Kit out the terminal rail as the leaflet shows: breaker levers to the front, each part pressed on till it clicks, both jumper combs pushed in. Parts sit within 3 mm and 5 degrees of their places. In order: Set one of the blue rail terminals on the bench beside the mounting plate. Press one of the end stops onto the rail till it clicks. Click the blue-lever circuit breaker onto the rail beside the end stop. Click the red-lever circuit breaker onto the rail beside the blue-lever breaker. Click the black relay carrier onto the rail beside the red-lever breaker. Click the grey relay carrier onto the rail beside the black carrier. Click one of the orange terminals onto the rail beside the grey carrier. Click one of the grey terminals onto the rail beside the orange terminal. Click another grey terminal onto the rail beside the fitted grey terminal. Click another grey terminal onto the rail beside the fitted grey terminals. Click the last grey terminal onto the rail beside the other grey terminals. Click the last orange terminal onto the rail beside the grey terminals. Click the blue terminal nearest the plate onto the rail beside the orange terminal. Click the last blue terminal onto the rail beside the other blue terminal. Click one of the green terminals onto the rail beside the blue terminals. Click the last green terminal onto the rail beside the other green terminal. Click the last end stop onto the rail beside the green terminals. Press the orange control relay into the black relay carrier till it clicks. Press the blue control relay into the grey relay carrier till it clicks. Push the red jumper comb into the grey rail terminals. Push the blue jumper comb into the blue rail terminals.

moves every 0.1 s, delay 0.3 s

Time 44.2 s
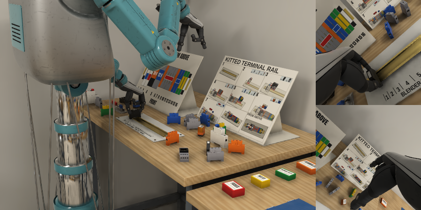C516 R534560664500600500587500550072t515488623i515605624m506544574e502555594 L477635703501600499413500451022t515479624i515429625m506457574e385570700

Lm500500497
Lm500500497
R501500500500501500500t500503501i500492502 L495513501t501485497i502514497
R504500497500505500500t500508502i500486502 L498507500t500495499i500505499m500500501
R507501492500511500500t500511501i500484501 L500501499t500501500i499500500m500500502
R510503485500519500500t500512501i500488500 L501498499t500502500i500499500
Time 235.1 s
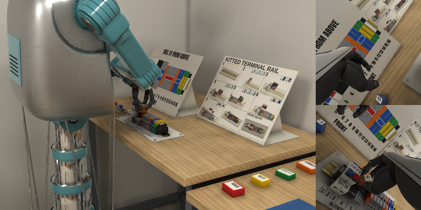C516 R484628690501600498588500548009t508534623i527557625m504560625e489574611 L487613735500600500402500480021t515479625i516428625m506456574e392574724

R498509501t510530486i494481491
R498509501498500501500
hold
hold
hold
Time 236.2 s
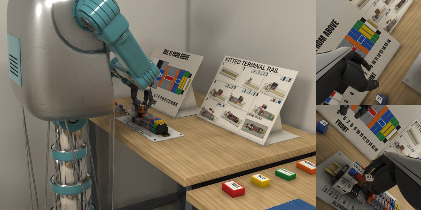C516 R484628690501600498588500548010t507535622i524559625m502561625e489574611 L487614736500600500402500480021t515479625i516428625m506456574e392574724

Rt507509498i497491497m502495498
Rt505509498
Rm501497499
Rt503510497
R500499501
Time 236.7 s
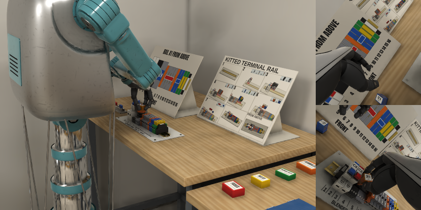C516 R484628690501600498588500548012t510534623i523561626m503560625e490574611 L487613736500600500402500480021t515479625i516428625m506456574e392574724

R505491500500501500500
R511483499500502500500t502509497m501498499
R523481499500505500500e519488501
R533483499501507500500e524483501
R540490497501508500500e525482498
R541497494500508500500t501509497e521486495
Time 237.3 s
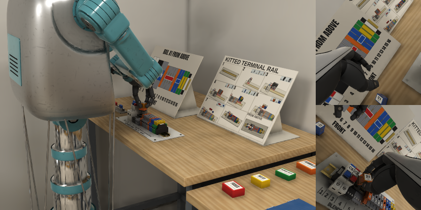C516 R489622690501600498590500544012t509534623i523561626m503560625e494571611 L487614736500600500402500480021t515479625i516428625m506456574e392574724

R541504490500508500500t501509498e517494490
R539509488501507500500e514499486
R537514486501506500500
R534519485500506500500
R525523488500505500500
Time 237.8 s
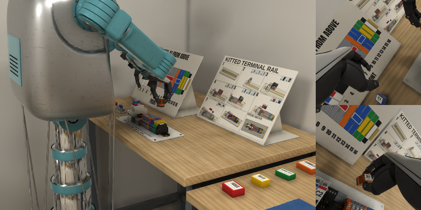C516 R511621686501600499595500531012t508534623i523561626m503561625e505566607 L487614736500600500402500480021t515479625i516428625m506456574e392574724

R516524493
R508519496501501500500
R504512498
R502506499
R500502500
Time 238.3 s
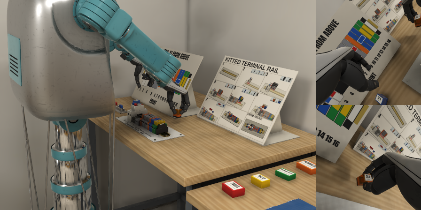C516 R523632681500600500597500524012t508534623i523561626m503561625e505569603 L487614736500600500402500480021t515479625i516428625m506456574e392574724

hold
hold
hold
R500502500
R500504500
R500506500
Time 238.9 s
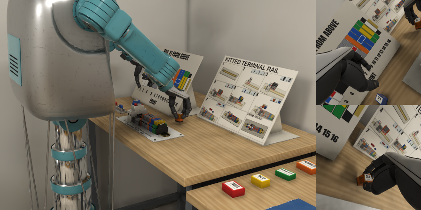C516 R523634680500600500597500524012t508534623i523561626m503561625e505569603 L487614736500600500402500480021t515479625i516428625m506456574e392574724

R500506500
R500505500
R500504500
R500504500
R500504500
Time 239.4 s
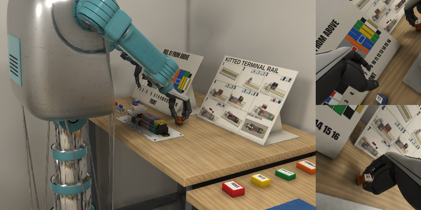C516 R523637680500600500597500524012t508534623i523561626m503561625e504570603 L487614736500600500402500480021t515479625i516428625m506456574e392574724

R500500500t502509497m501498500
Rt502511496i498489496
Rm501497499
hold
Rt503510497
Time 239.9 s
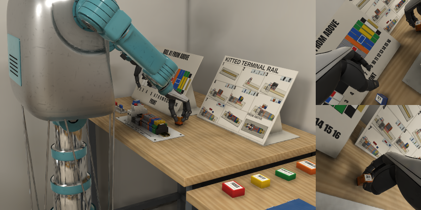C516 R523637681500600500597500524012t507534623i523561626m503561626e503570603 L487614736500600500402500480021t515479625i516428625m506456574e392574724

hold
Ri498491496
Rt501505499i499495499m501498500
Rt500499500i500501500m500501500
hold
Rt500498500i500502500m500502500
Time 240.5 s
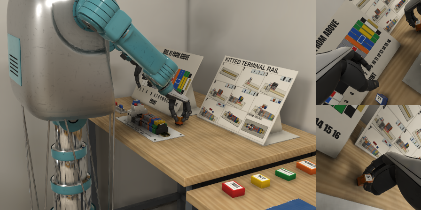C516 R523637681500600500597500524012t506534622i523561625m503561625e503570603 L487614736500600500402500480021t515479625i516428625m506456574e392574724

Rt500498500i500502500m500503500
Rt500497500i500503500m500504500
Rt504490501i499511499m500510499
Rt506486502i499513500m501512500
Rt507489502
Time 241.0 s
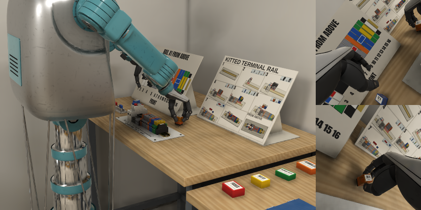C516 R523637681500600500597500524017t506532622i523563626m503564626e503570603 L487614736500600500402500480021t515479625i516428625m506456574e392574724

Rt505493501i499505500
Rt504497500
hold
hold
hold
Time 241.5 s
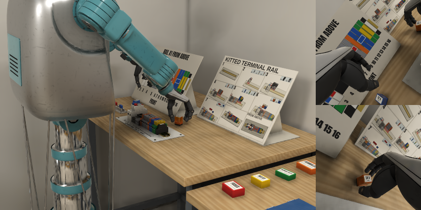C516 R523637681500600500597500524043t514518624i522576625m504576625e503570603 L487614736500600500402500480021t515479625i516428625m506456574e392574724

hold
R499499500500493500500
R499499500500486500500
R500498499499480500500
R500498500499476500500t500502500i500498500m500498500
R500498500500474501500t501505500i500497500
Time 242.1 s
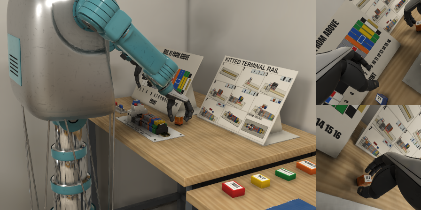C516 R523637681500600500595500531044t515517624i521576625m504576625e505570601 L487614736500600500402500480021t515479625i516428625m506456574e392574724

R500498500500475501500t500502500i500498500m500498500e517491485
R500497500500478500500
R499498500500481500500t500505499i500496499m500497499
R499499500500486501500t500501500i500498500m500497500
R500499500500491501500t500502500m500499500
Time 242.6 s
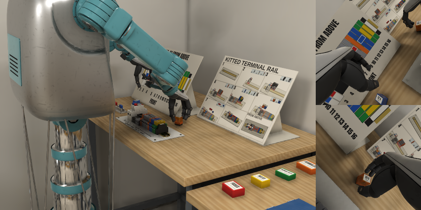C516 R523636680500600499573500569039t515520624i521574625m504575625e513566593 L487614736500600500402500480021t515479625i516428625m506456574e392574724

R501499500500495500500t501507499i499495499m500497499
Rt500499500i500501500m501500500
Rt500505499i500496499m500497499
Rt499498501i500501501m500499501
R500500500500501500500t500502500i500499500m500499500
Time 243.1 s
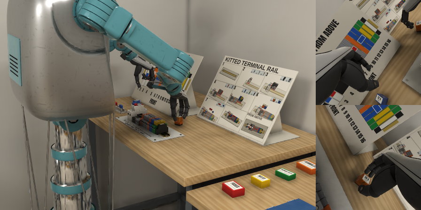C516 R523635681500600499558500582031t516525624i521570625m504571625e516565591 L487614736500600500402500480021t515479625i516428625m506456574e392574724

R500501500500502500500t500498501i500501501m500499501
R499501501500503500500t500502500i500499500m500499500
Rt501510498i500494499m500497499
Rt500501500i500499500m500499500
Rt500508498i500495499m500497499
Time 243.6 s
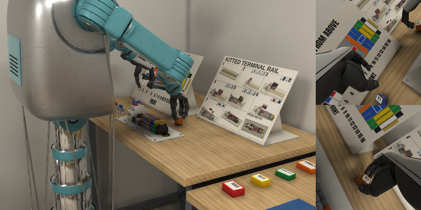C516 R523635681500600499560500580029t515525624i521570625m504569625e515565591 L487614736500600500402500480021t515479625i516428625m506456574e392574724

Rt499497502i500500501m500499501
Rt500501501i500497500m500496500
Rt500495501i500497500
Ri500496500m500495500
Ri500496500m500496500
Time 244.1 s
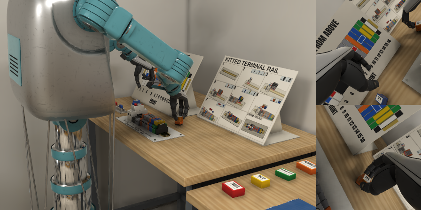C516 R523635681500600499560500580022t515529624i521566625m504567625e515565591 L487614736500600500402500480021t515479625i516428625m506456574e392574724

Ri500496500m500496500
Ri500496500m500495500
Ri500496500m500495500
Rt500502500i500500499m500501500
Rt501511498i500496498m500499499
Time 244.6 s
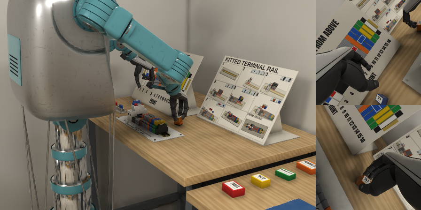C516 R523635681500600499560500580020t515525624i521560625m504560625e515565592 L487614736500600500402500480021t515479625i516428625m506456574e392574724

Rt501519495i499492497m500497498
Rt502522493i499488496m500494497
Rt501519494m500493497
Ri500486495m501492497
Rt501518495
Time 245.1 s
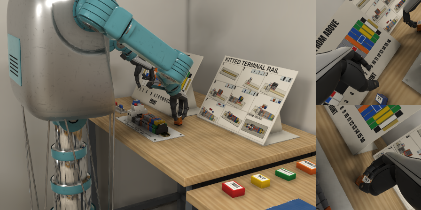C516 R523635681500600499560500580016t516529624i521560625m504560625e515565591 L487614736500600500402500480021t515479625i516428625m506456574e392574724

Rt501519494
hold
R500494500
R499483500
R494469502500502500500e509488500
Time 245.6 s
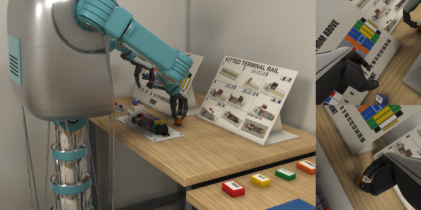C516 R523635681500600499560500580016t515529624i522559625m505560625e515565591 L487614736500600500402500480021t515479625i516428625m506456574e392574724

R485456505500505501500e508485505
R472453510499509501500e501488515
R458460514499513501500e490494528
R449472517498516501500e479500538
R445484519498518502500e469504543
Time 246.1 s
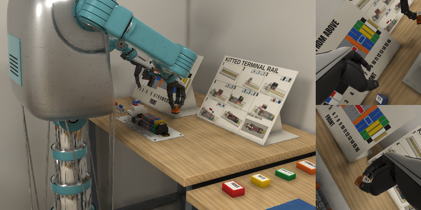C516 R516618683499600499566501575016t515529624i522559625m505560625e518560594 L487613736500600500402500480021t515479625i516428625m506456574e392574724

R450496517499516502500e465506538
R460506512499512501500
R474510507499508500500t503520494m500492496
R487510504500504500500
R496508502
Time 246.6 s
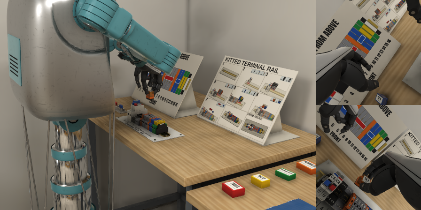C516 R490611691496600498584505553016t515529624i522559625m505560625e503562613 L487613736500600500402500480021t515479625i516428625m506456574e392574724

hold
hold
hold
R498501499500501500500t502516496i498490497m499494498
R496502498t502512497i498492498m499495498
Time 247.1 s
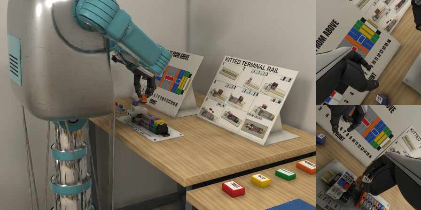C516 R487614692496600498586505550016t516528624i522559625m505559625e499563615 L487614736500600500402500480021t515479625i516428625m506456574e392574724

R494506497501501499500t502510498i499494498m500496499
R494509496501501498500t501509498i500494498
R495510497500501499500t501508498i500495498m500497499
R497509498500501499500t500507498
R498505499i500496499m500498499
Rt500506499
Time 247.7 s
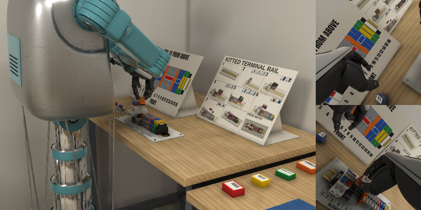C516 R484617691498600499587503549017t516528624i521559625m504559625e497566614 L487614736500600500402500480021t515479625i516428625m506456574e392574724

R500500500
hold
R500501500t500508498i499495498
R500505500t501514496i499492497m500495498
R500509500500499500500t501519495i499489496m500494497
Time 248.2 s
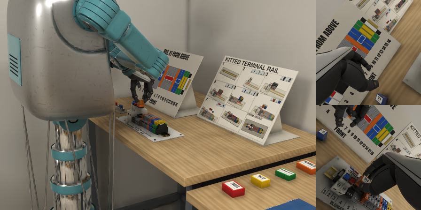C516 R484619691498600499588502548017t516527625i521559625m504559625e496566614 L487614736500600500402500480021t515479625i516428625m506456574e392574724

R500510500
R500509500i500488496m500493497
R500507500t501515496i500490497m500494498
R500505500t500513496i500491497
Rt500511497i499493497m501496498
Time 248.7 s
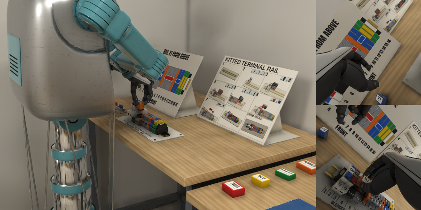C516 R484623691498600499587502549016t516528624i521559625m504559625e495568613 L487614736500600500402500480021t515479625i516428625m506456574e392574724

Rt500508498i499494498m501496498
Rt500507499i499496499m501497499
Rt500508498i500495499
Rt500510498i500494498m500496499
R501501501499498500500t500509498
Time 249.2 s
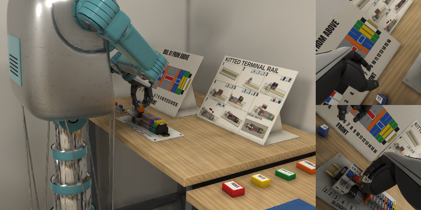C516 R484625691498600499587502549017t516527625i521559625m504559625e495568613 L487614736500600500402500480021t515479625i516428625m506456574e392574724

R501502502499497499500t500507498i499495498m500497498
R501502502498498499500t500506499i499497499
R500503502m500498499
R499503501499500499500t500508498i500496499m500497499e494504501
R500503500t500511497i500494498e494506499
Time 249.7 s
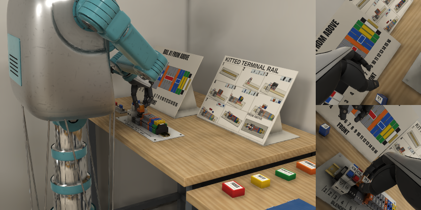C516 R484625691499600497586502551017t515527625i521559625m504559625e495568614 L487614736500600500402500480021t515479625i516428625m506456574e392574724

Rm500496499
Rt500509498
Rt501510498
hold
Rt500508499i500495499m500497499
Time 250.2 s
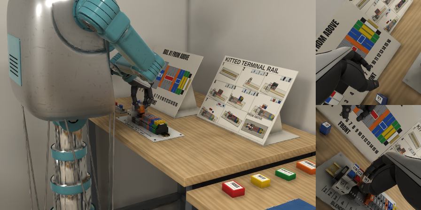C516 R484626692500600496586502551017t515527624i521559625m504559625e493569614 L487614736500600500402500480021t515479625i516428625m506456574e392574724

Rt500503500i500498500m500499500
Rt500499500i500501500m500501500
Ri500502500m500502500
Rt500498500i500502500m500502500
Rt500498500i500503500m500503500
Rt500495500i500507500m500507500
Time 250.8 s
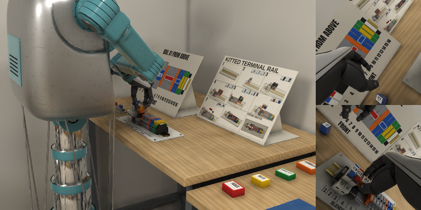C516 R484626692500600496586502551020t515526625i521560625m504560626e493569614 L487614736500600500402500480021t515479625i516428625m506456574e392574724

Rt500497500i500507500m500508500
Rt500500499m500506500
Rt500502500
Ri500501500
hold
